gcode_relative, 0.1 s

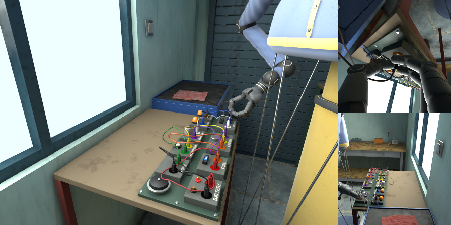R 164 -372 67, 71 3 -70, -26 94 -22, 0, tips 0 -11 160, 15 1 157, -15 16 162. Base. Camera 600 580 453, -10 -93 -36, -99 10 1

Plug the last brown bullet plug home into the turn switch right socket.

G91 G1 X0.1 Y0.1 Z-1.0
